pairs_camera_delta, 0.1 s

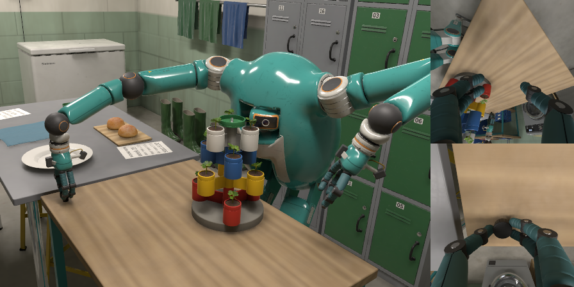R -494 160 1360, -3 94 35, 64 28 -71, 25, tips 0 -22 146, 12 20 147, -12 19 147. L 279 129 1038, -45 79 41, -25 33 -91, 61, tips 0 40 146, 12 -39 147, -12 -39 147. Base. Camera 675, 3 -94 -35

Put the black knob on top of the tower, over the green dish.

R: position x=+0 y=+0 z=+0 grip=-15 thumb thumb_x=+0 thumb_y=+6 thumb_z=-2 index index_x=+0 index_y=-4 index_z=-2 middle middle_x=+0 middle_y=-4 middle_z=-2 | L: position x=+0 y=+0 z=+0 grip=+1 thumb thumb_x=+0 thumb_y=+1 thumb_z=+0 index index_x=+0 index_y=+0 index_z=+0 middle middle_x=+0 middle_y=-1 middle_z=+0 | base forward=+0 left=+0 turn_left=+0.0
